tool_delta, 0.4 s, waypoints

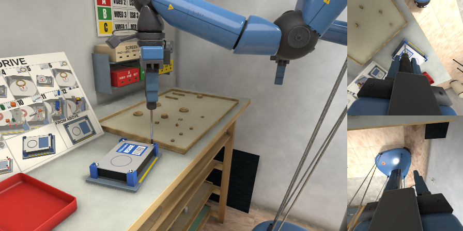R 430 210 967, -1 100 0, 39 0 92, 45. L -54 173 597, 0 100 0, 19 0 -98, 30. Base. Camera 360, 1 36 93, 100 -2 0

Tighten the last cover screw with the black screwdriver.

R500500500 L500500498500500394470 B500500500
